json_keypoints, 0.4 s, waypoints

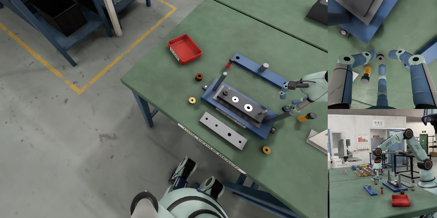R 481 11 63, 0 0 -100, 99 14 0, 31, tips 0 -24 146, 20 12 146, -20 11 146. Base. Camera 25 245 534, 28 23 -93, 62 -78 0
{"arm": {"points": [481.4, 10.8, 182.7, 456.0, 7.7, 62.7, 506.5, 14.7, 62.7], "thumb": [0.0, -23.7, 146.2], "index": [20.2, 11.6, 146.3], "middle": [-20.4, 11.5, 146.3]}, "base": [0.0, 0.0, 0.000]}

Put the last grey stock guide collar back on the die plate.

{"arm": {"points": [495.1, -15.1, 156.7, 470.2, -21.6, 36.8, 520.1, -10.4, 36.7], "thumb": [0.0, -23.3, 146.2], "index": [19.9, 11.7, 146.4], "middle": [-20.7, 11.5, 146.3]}, "base": [0.1, -0.2, -0.001]}
